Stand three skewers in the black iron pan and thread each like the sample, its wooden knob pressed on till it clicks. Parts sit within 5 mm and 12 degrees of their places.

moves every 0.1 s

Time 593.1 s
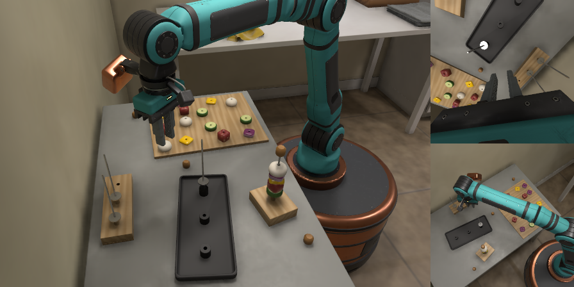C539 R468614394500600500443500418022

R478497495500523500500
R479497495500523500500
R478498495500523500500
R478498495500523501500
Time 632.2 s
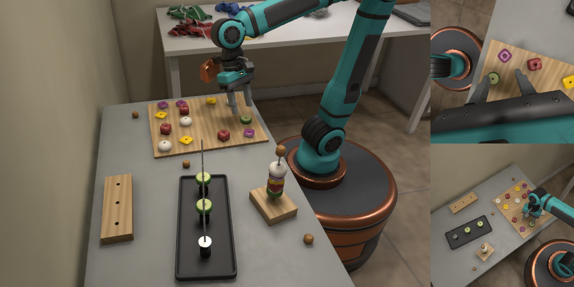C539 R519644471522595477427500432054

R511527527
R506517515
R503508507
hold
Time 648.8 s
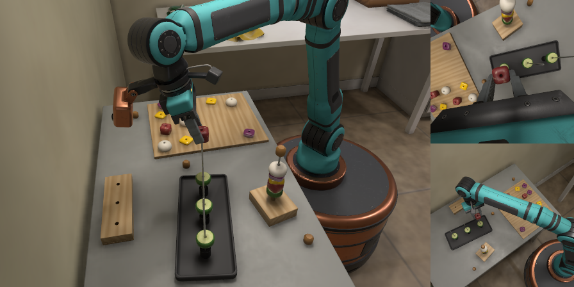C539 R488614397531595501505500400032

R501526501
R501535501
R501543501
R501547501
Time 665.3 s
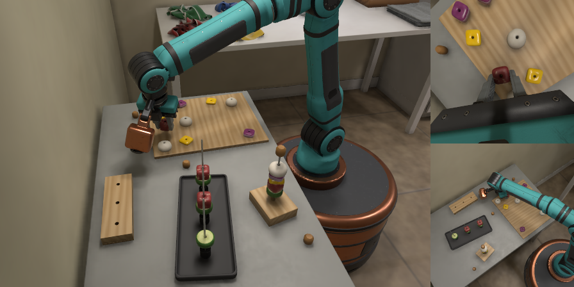C539 R458651458506595530598500480032

R514461451500513500500
R516465445500518500500
R516470443500521499500
R516473445500522499500
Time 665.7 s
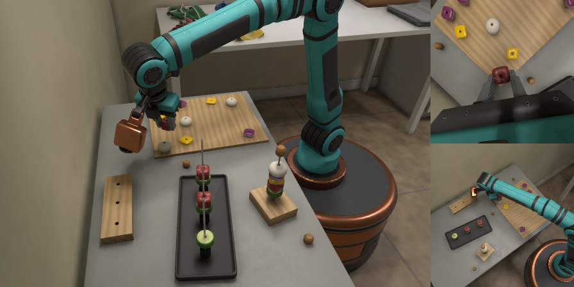C539 R462639440511595529593500462032

R516476447500523500500
R516479448500523500500
R515480450500523500500
R514482450499523500500
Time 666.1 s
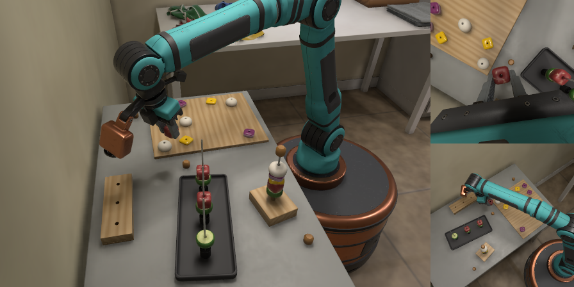C539 R467631422518595525579501439032

R514482451499523500500
R515483451499523500500
R514483451500523499500
R514483451500523499500
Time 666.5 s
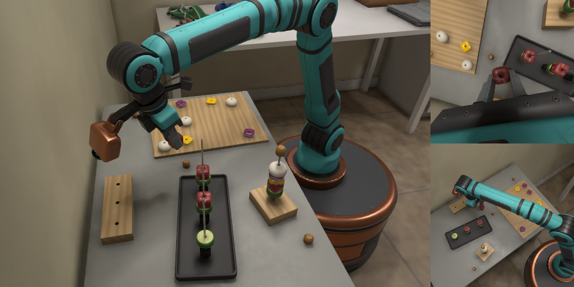C539 R472626405524595519560500420032

R514483450500523499500
R515483449499523500500
R515482447499523500500
R515482445499523500500
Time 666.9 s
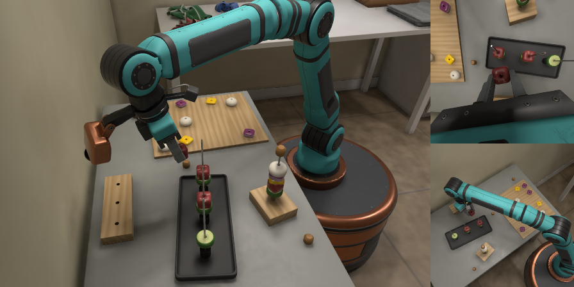C539 R476621388529595511536500407032

R516480441500523500500
R516480438500522500500
R517479438500518500500
R516480441499513499500
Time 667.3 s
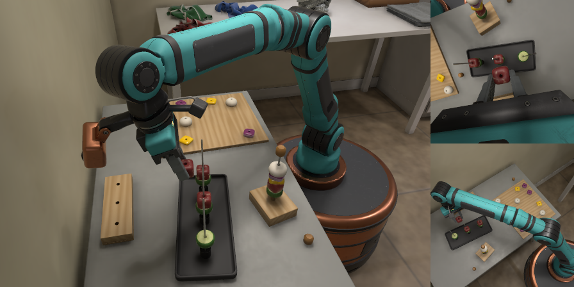C539 R481614367530595504511501401032

R514483450
R511487462
R507491478500501500500
R504495490
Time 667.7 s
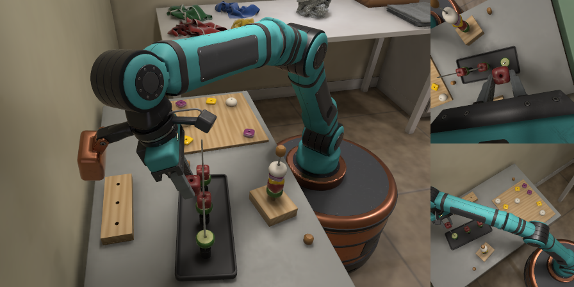C539 R485610353531595502505500400032

hold
hold
hold
R508501501
R515504501
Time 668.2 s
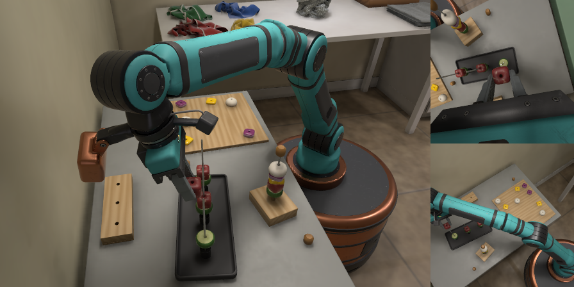C539 R486610352531595502505500400032

R517507501
R513509501
R507511501
R503512501
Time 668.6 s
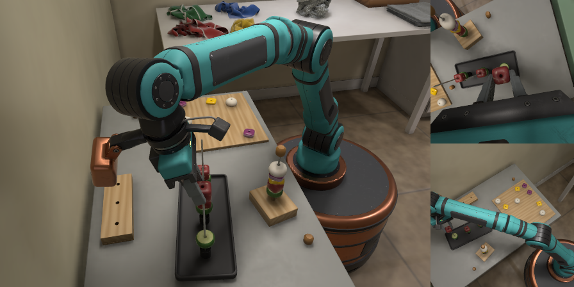C539 R490613352531595502505500400032

R502519501
R501526501
R501535501
R501542501
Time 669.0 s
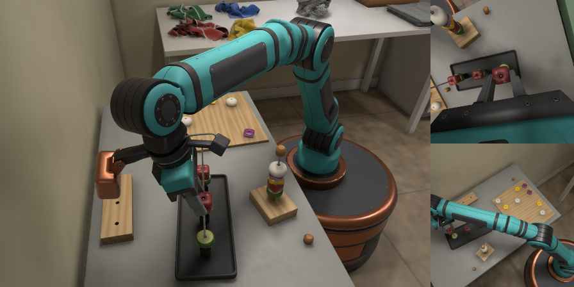C539 R490622352531595502505501400032

R501546501
R501547501
R501541501
R501533501
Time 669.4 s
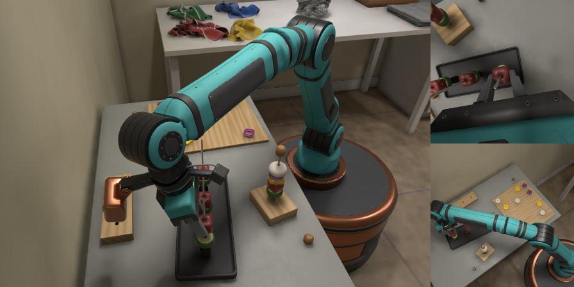C539 R490638352531595502505501400032

R501520501
hold
R501502501
hold
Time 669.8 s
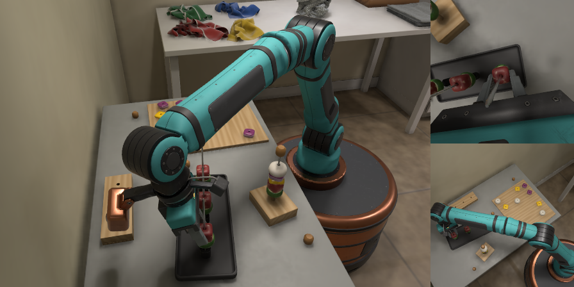C539 R490643352531595502505500400032

hold
R501498501499500500514
R501498501499500500513
hold
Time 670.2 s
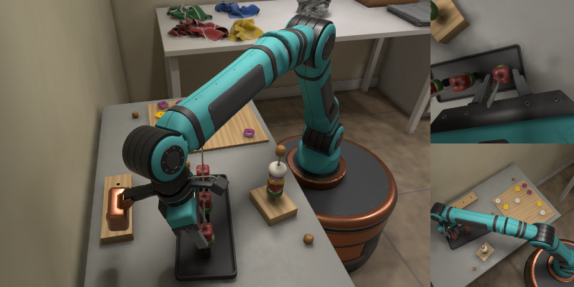C539 R490643352531595501505500400045

hold
R498491501
R494476501
R488461506500501500500
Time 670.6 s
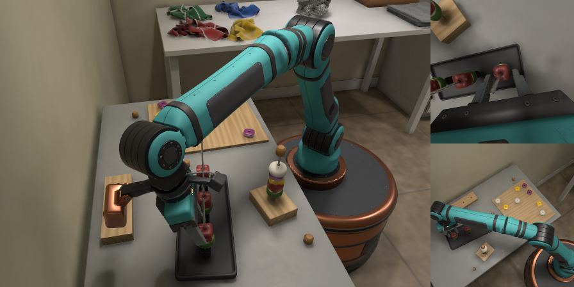C539 R489641352531595501505500400045

R482450516500503500500
R481455531500506500500
R482469548500509500500
R487488559500511500500
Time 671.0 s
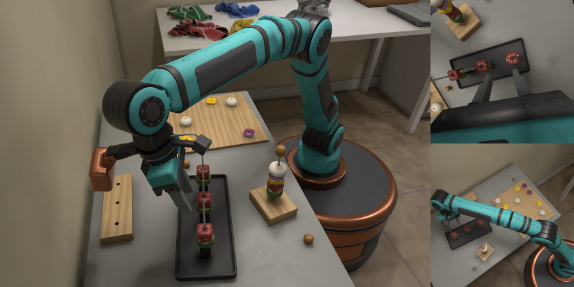C539 R482626363531595499497500400045

R491503565500512500500
R494513566500513500506
R495517566501514500500
R495519567501515500500
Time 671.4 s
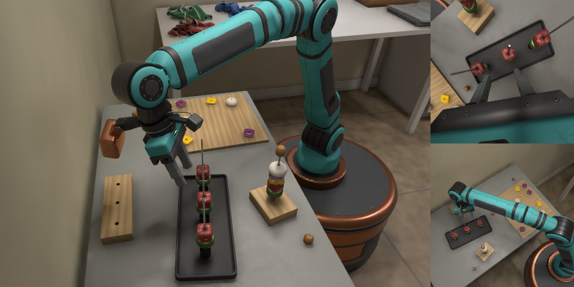C539 R479631385531595494482500402051

R495519567501515501500
R495519567500515501500
R495519567500515501500
R495519567500514500500
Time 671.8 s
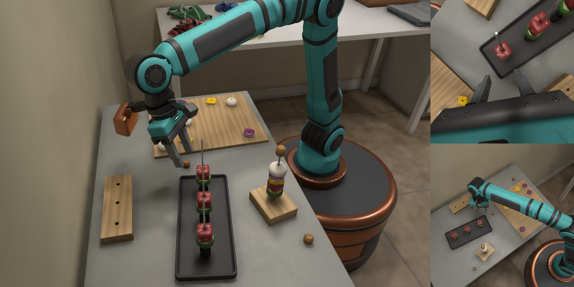C539 R477638407529595488464499407051

R495519567501514500500
R495519566501513501500
R495519566501512501500
R495519566501510501500
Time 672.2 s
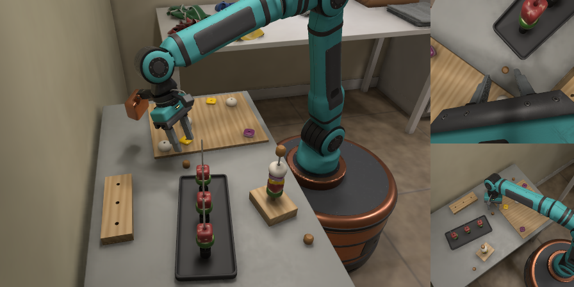C539 R475645429527595484450500413051

R495519566500508500500
R496517559500506500500
R497514549
R498509534501501501500
